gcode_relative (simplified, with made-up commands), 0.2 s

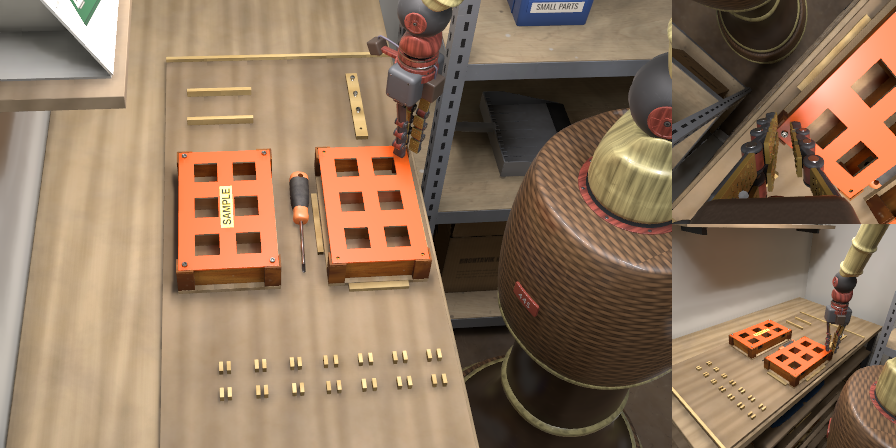R 258 -309 86, 0 0 -100, 92 38 0, 14. Base. Camera 978 623 1208, -35 -55 -75, -87 48 5

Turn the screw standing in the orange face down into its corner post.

G91 G1 X0.0 Y0.0 Z0.0 A0.0 B0.0 C0.0 S6.1
